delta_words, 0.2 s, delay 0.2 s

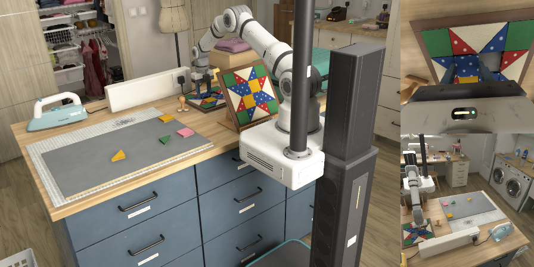R -33 659 1777, 0 100 0, 84 0 55, 53. Base. Camera 683, -3 45 89, 100 8 0

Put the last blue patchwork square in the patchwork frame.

R left 3 down 2 near 1 tipaway 0 open 15 B500500500
